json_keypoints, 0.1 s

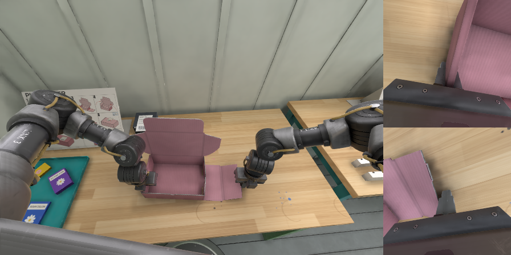R 420 -176 19, 0 3 -100, 11 -99 -3, 0. L 372 240 17, 21 2 -98, 10 -99 0, 9. Base. Head 8 49. Camera 128 12 714, 64 9 -76, 14 -99 0
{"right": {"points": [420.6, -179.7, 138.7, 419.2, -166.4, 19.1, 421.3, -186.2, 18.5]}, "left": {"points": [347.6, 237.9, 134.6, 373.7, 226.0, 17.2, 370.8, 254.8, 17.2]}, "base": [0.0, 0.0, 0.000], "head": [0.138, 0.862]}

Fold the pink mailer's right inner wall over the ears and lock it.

{"right": {"points": [420.7, -179.4, 149.3, 418.6, -160.9, 30.3, 420.7, -180.8, 28.9]}, "left": {"points": [347.6, 237.1, 134.7, 373.0, 230.0, 17.2, 371.0, 249.8, 17.3]}}
